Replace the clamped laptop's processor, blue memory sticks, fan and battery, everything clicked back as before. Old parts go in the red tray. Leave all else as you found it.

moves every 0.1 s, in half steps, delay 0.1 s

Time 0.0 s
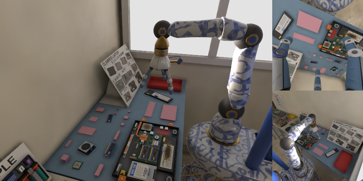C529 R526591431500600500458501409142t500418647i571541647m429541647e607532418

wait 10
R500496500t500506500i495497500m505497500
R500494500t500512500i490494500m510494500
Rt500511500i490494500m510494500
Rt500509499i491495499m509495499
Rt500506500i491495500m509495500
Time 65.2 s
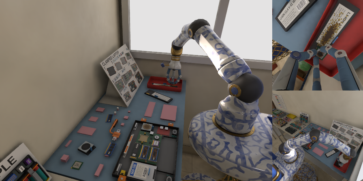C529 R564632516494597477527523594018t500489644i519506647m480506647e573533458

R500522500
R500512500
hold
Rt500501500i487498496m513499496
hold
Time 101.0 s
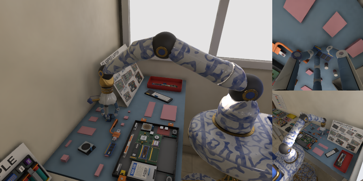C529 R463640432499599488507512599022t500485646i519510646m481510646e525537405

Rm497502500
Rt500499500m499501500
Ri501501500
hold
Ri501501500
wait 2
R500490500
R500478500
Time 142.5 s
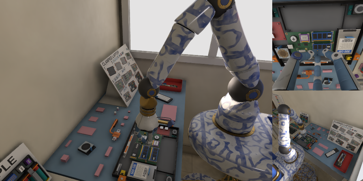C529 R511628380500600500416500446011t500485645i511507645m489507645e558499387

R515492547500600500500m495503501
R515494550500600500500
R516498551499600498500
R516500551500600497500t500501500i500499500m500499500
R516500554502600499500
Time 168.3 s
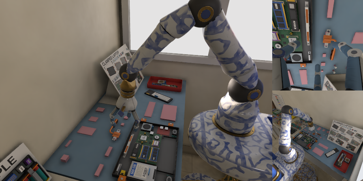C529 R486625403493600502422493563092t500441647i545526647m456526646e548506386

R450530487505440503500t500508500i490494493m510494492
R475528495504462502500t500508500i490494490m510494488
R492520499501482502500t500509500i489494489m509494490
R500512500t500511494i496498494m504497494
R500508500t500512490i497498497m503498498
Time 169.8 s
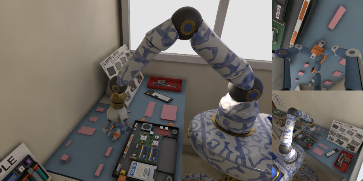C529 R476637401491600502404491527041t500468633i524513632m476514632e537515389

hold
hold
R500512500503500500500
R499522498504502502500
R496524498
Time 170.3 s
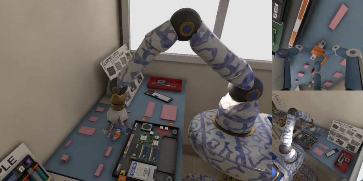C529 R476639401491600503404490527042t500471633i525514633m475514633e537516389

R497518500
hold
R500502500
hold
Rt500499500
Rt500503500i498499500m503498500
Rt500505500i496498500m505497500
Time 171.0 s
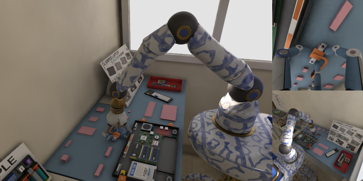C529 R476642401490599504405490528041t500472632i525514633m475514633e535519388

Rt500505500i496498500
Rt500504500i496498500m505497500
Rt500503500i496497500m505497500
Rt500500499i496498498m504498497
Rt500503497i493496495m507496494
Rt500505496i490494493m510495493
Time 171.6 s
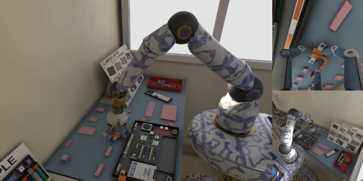C529 R476642401490599504405489528033t500475633i522512633m479511634e535519388

hold
Ri491495495
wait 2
R500494500
R500488500
R501484502
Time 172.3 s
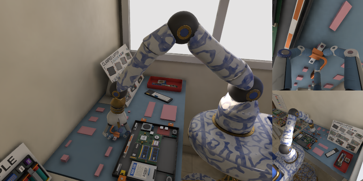C529 R476641401490599504405489528032t500475632i522512633m479511633e535518388

R501484502
R500488500
hold
R500498500
hold
R503494500
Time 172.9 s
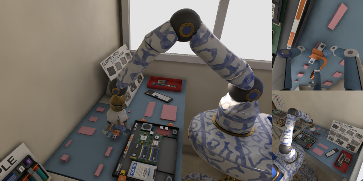C529 R476639401490599504405489528032t500475632i522512633m479511633e536517388

R515472496500500497500
R531452493498500494500
R559454487498498494500
R585470484496498493500t500506497i490493494m511496494
R597486480496498493500
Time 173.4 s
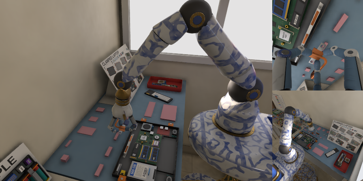C529 R488630399494600502404494527032t500475632i522512633m479511633e546507387

R597500480496500493500
R586514481499500493500
R568526485499500493500
R538532492
R513530497t500504498i493495496m508498496e480514498
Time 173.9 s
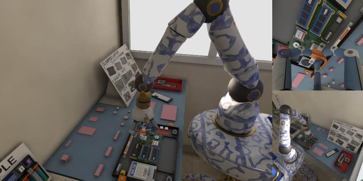C529 R507633394498600501404498527032t500475632i522512633m480511633e552502387

R501518502499500498500e485510497
R500506500
hold
hold
R500512500
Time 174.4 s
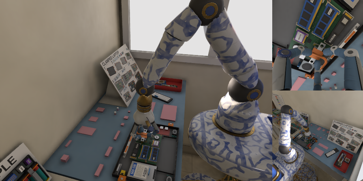C529 R507637394499600500404499527032t500475632i522512633m480511633e550504386

R498522501500502497500
R498522501
R500514500500502500500
hold
hold
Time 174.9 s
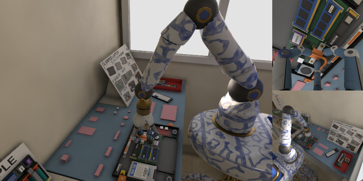C529 R507641394500600500404500528033t500475632i522512633m480511633e546507387

hold
Rt500502499i496497498m504499498
Rt500500501i499500500m501500500
Rt500499500i501500500m499501500
Rt500498500i502501500m498501500
Rt500497500i503502500m497502500
Rt500497500i503502500m497502500
Rt500497500m496503500
Ri501501500
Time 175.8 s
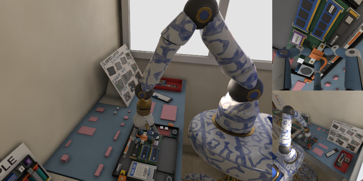C529 R507641394500600500404500528039t500472633i525513633m477513633e546507386

Rt500499500
hold
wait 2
R498480501t500507500i495497500m505497500
R497460505500496500500t500512500i490495500m510494500
R482450525500488500500t500502499i497499498m503498498
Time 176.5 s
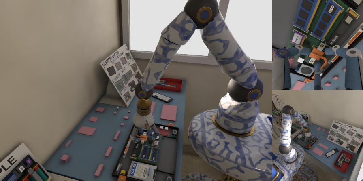C529 R507638395500600500404500528037t500474633i523513633m476513633e549505386

R461452550500480500500t500499500i499500500m501499500
R442466574500474500500t500501500i496498500m504498500
R433480586500474500500i496498501m504498501
R429490593500474500500t500504500i496498500m504498500
R430496594501474502500t500501500i498499499m502499499
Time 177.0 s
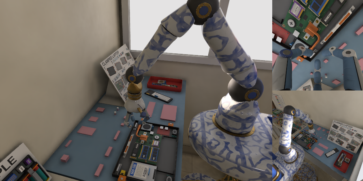C529 R494629411501600500400501508024t500479632i517510633m483510633e546508397

R431502593501476502500t500503498i495497497m505497497
R433504589501476502500t500499500i500499500m501500500
R435510585501476502500t500502499i497498498m503498498
R438516579501476502500t500501501i502501501m498501501
R451528563500478503500t500501500i499499500m501499500
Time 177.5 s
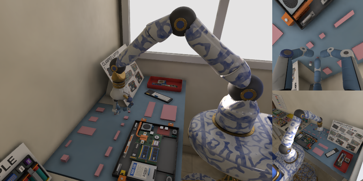C529 R478630433501600500401501488018t500480632i514508631m486508631e538518408

R464536545500482503500t500501501i502501502m498501502
R481526524501490502500
R495510507501496502500
hold
hold
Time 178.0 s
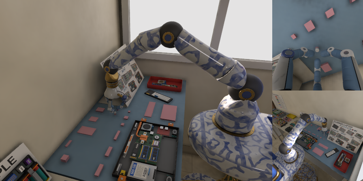C529 R470636443500600500403500474019t500482633i515508633m485509633e533529416

R500514497
R502528496
R503530497
R502522499
R500512500
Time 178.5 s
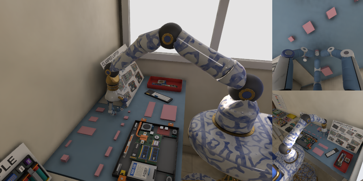C529 R470640443500600500403500474019t500482633i515509633m485509633e532531416

hold
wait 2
Rt500505500i495498500m505498500
hold
Rt500505500i495497500m505497500
Rt500504500i495497500m505497500
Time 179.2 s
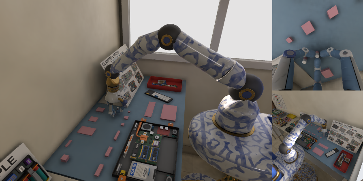C529 R470642443500600500403500475012t500486633i512507633m488507633e531532416

Rt500499500i495497500m500499500
Rt500501499i498499498m502498498
Rt500503497i497498496m505497495
Rt500503498i499499497m504498497
hold
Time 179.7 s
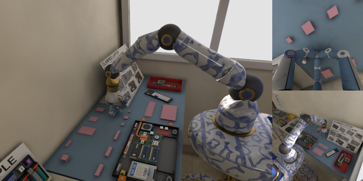C529 R470642443500600500403500475008t500487633i509505633m489506633e531532416

Ri498499499
hold
hold
R500492500
R500484500
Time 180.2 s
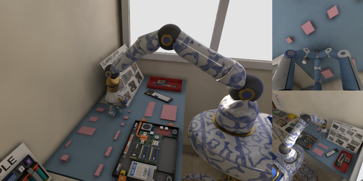C529 R470642443500600500403500475008t500487632i510505632m490506633e531532416

R500480500
R500478500
hold
R501494502
hold
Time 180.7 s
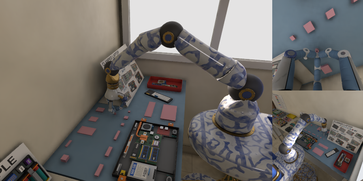C529 R470637443500600500403500475008t500487632i510505633m490506633e532529416

hold
R513476487500514500500i497498498m504498498
R526456471500530500500t500505497i494496496m506496496
R548456448500542500500t500506496i492495494m508495494
R565472431499550498500t500507496i492495494m509495494
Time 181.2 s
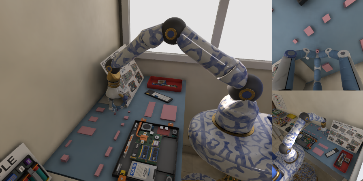C529 R474632439499600500401499489007t500488632i509505632m490506632e537521410

R576484419499554498500t500507495i491495493m510494493
R579492417499552498500
R579498417500550497500m510494492
R576502419500548497500
R574508421499548498500
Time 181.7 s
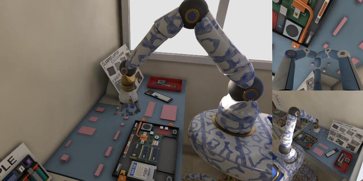C529 R492629420499600500405499531006t500488632i509505632m490506632e546508398

R571516426499550498500
R559528439499548498500
R543536454499542498500
R525524477499526498500
R509508492
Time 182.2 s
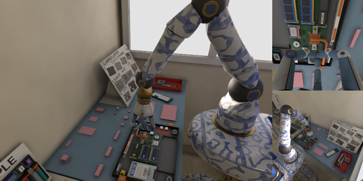C529 R510635402500600500429500570006t500488632i509505632m490506632e551503387

Rt500506496i492496494m509494494
Rt500505497i494497496m507495495
R500502500
R499506498
R499508498
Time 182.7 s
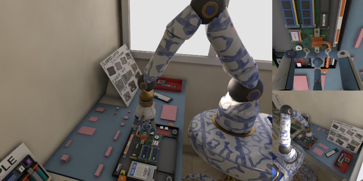C529 R510635401500600500430500571006t500488632i509505632m490506633e551503387

R499508498
R500506500
hold
hold
R500500500
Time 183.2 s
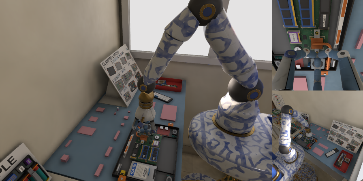C529 R510637401500600500430500571006t500488632i509505632m490506633e549505387

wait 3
R500500503
R500504503
R501508502
R500508500
R500508500t500506496i493496495m508495494
R500508500t500507495i492495494m509494493
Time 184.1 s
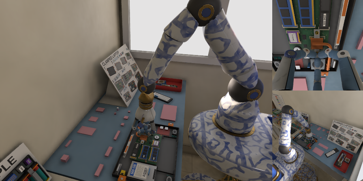C529 R510638401500600500430500571006t500488632i509505632m490505632e548505388

Rt500508495m510493492
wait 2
Rt500513491i485491487m517490485
Rt500519485i477486477m524486475
R500514500t500521483i476486474m526485472
R500520500
R498512501m526484472
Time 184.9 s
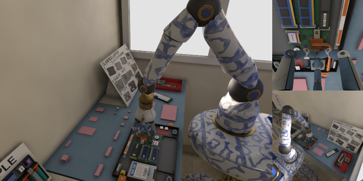C529 R510639401500600500430500571006t500488631i509505631m490506632e547506388

R498502501i475485473m526485472
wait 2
Rt500511492i485492488m515491487
Rt500500499i499500500m501500500
Rt500499500i501500500m499500500
Rt500498500i502501500m499501500
Rt500498500i502502500m498501500
Rt500497500i502502500m497502500
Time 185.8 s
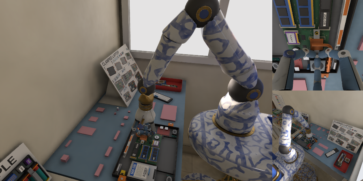C529 R510640401500600500430500571009t500486632i510505632m489506632e547506388

Rt500495500i505503500m495503500
Rt500496501i504502501m497502500
Rt500498501
hold
Rt500501500
hold
R502492499
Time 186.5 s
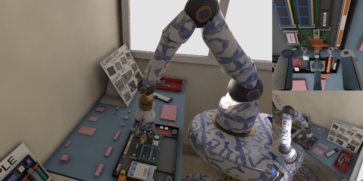C529 R510640401500600500430500571019t500482632i515508633m485508632e547506388

R502480499
R503478500
R501488502
hold
hold
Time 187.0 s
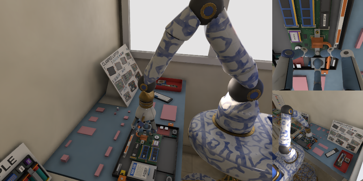C529 R510637401500600500430500571019t500482632i515508633m485508632e550504387

hold
Rt500505500i496498500m504498500
hold
Rt500505500i495497500m504498500
Rt500504500i495497500m504498500
Rt500504500i495497500m504498500
Rt500504500i495497500m504498500
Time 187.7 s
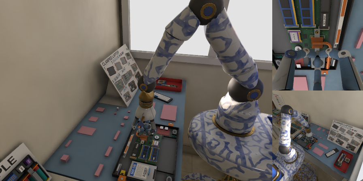C529 R510637401500600500430500571006t500489632i509505633m490506633e550504387

Rt500504500i495497500m504497500
Rt500505500m504497500
Rt500501499i497498498m502499498
R502502499t500503498i495497496m504498497
Rm505498497
Rt500504498
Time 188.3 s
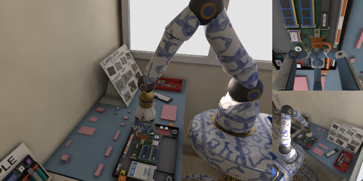C529 R510637401500600500430500571000t500492633i506503634m493504633e550504387

R500504500
R500512500
R500516500
R501520502i495497497
R501524502t500510493i486492489m513493490
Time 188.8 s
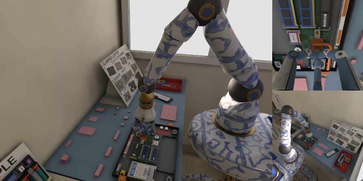C529 R510638401499600500430500571000t500493632i506503633m493504633e548505388

Rt500516488i479488480m521488481
Rt500519485i475486475m524486476
Rt500518486m523487477
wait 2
R503508500t500516489i478487480m521488481
R503500500t500505495i489494490m510495491
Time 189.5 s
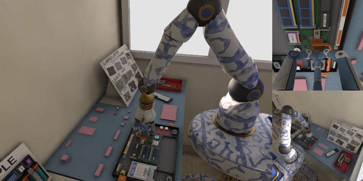C529 R510639401499600500430499571000t500494631i505503631m494503631e548505388

R501492502t500493500i504503499m496503499
R501486502t500488502i510506501m490506502
R500484500t500490502
R500486500
hold
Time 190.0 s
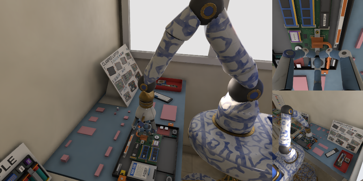C529 R510636401500600500430500571014t500484632i513507632m487508632e550504387

R500496500
hold
hold
R485480520502482499500e504496502
R469462544502464499500e507496512
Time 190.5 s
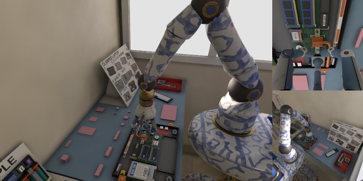C529 R510635402500600500429500570019t500482632i515509633m485509633e551503387

R449464570503454500500e494506531
R436478592504450499500
R426488602503448497500
R425494604503450497500
R429500603504452499500
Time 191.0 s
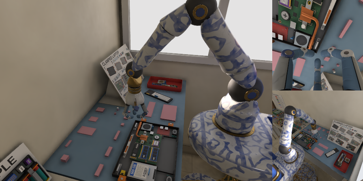C529 R494628423501600502406501533019t500482632i515509633m485509633e545509399

R431506598504452499500
R433512594503450500500
R436520589503452500500
R449534570504456499500
R463542549504460499500
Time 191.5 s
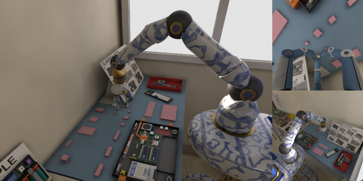C529 R478630446502600505400502493019t500482632i515509633m485509633e537522412

R479530525503476500500
R492512506501492502500
hold
hold
hold
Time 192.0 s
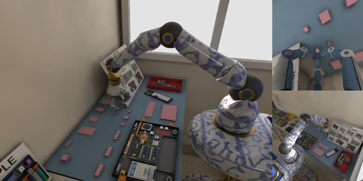C529 R473636453502600507403504475019t500482632i515509633m484509633e533530417

hold
R501512502
R503526500
R503528500
R501522502
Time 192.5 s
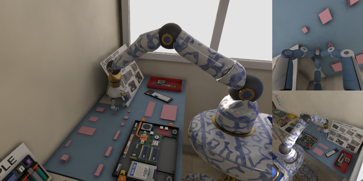C529 R473639453502600507403504475019t500482632i515509633m484509633e532531417

R501512502
R500504500
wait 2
Rt500503500i498499500m503498500
Rt500505500i496497500m505497500
Rt500505500
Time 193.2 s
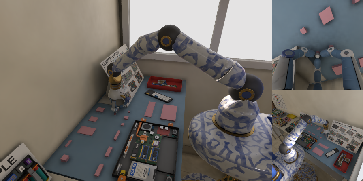C529 R473642453502600507403503475015t500485632i514508633m487508633e531533418

Rt500504500i496497500m505497499
Rt500504500i495498500m505497499
Rt500499500i499500500m501499500
Rt500501498i497499497m503498497
Rt500502498i496498496m504498496
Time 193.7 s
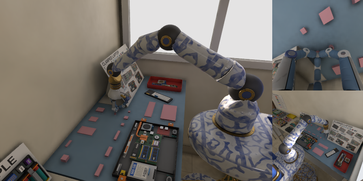C529 R473642453502600507403503475009t500487633i511506633m490506634e531533418

Ri497498497
Rm503499498
hold
hold
R500492500
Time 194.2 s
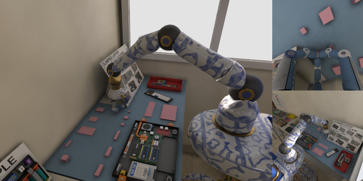C529 R473642453502600507403503475007t500488632i511505632m490506632e531533418

R500484500
R500478500
R500478500
R500486500
hold
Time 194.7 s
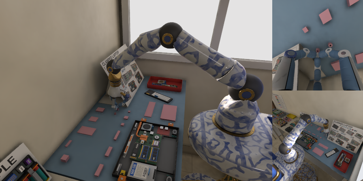C529 R473637453502600507403503475007t500488632i511505632m490506632e533531417

hold
hold
R507476489t500504497i494497496m505497496
R514456473t500507496i491495494m509495494
R528454446497500500500t500507495i490494493m509494493
R539466421t500506496i491495493m508495494
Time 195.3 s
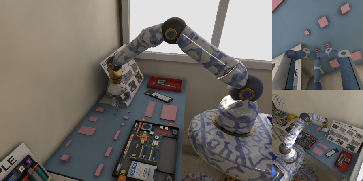C529 R475631449501600507403503475007t500489632i510505632m491505632e535526415

R546478408497500500500m509494494
R548488404497500500500i490494493
R549494405496500501500m509494493
R549496405t500507496
R548498404496500498500
